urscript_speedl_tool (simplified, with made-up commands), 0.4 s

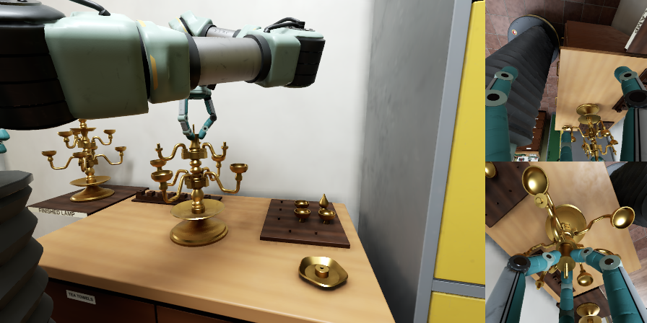R -124 33 586, 0 100 0, -98 0 -21, 17, tips 0 -16 145, 15 6 145, -14 9 145. L -596 46 512, 30 95 -5, -33 15 93, 142, tips 0 82 147, 71 -41 147, -71 -41 147. Base. Camera 1198, 0 18 98, 100 2 0

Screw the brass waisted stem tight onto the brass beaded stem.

right: speedl(in_tool([0.000, 0.000, 0.000, 0.00, 0.00, 0.12]), a=5)
right: rq_move(251)
right: set_thumb([0.000, 0.000, 0.000])
right: set_index([-0.003, 0.005, 0.000])
right: set_middle([-0.003, -0.003, 0.000])
left: speedl(in_tool([0.000, 0.000, 0.000, 0.00, 0.00, 0.00]), a=5)
left: rq_move(0)
left: set_thumb([0.000, 0.000, 0.000])
left: set_index([0.000, 0.000, 0.000])
left: set_middle([0.000, 0.000, 0.000])
set_base([0.000, 0.000, 0.000])
